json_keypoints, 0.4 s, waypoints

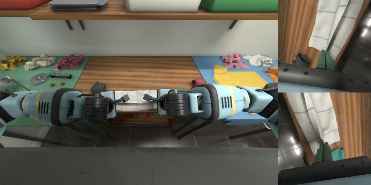R 460 -96 827, 55 12 -82, 83 0 56, 2. L 447 128 827, 57 -4 -82, -82 -11 -56, 2. Base. Head 0 54. Camera 198 0 1268, 58 0 -81, 0 -100 0
{"right": {"points": [393.9, -110.9, 925.7, 451.1, -96.2, 820.7, 469.4, -96.3, 832.9]}, "left": {"points": [378.8, 132.7, 926.1, 437.8, 126.9, 821.3, 455.6, 129.3, 833.4]}, "base": [0.0, 0.0, 0.000], "head": [0.002, 0.949]}

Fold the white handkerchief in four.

{"right": {"points": [389.1, -111.1, 915.6, 447.2, -96.3, 811.2, 463.8, -96.4, 822.3]}, "left": {"points": [374.9, 132.9, 916.6, 434.6, 127.0, 812.2, 451.0, 129.4, 823.4]}}
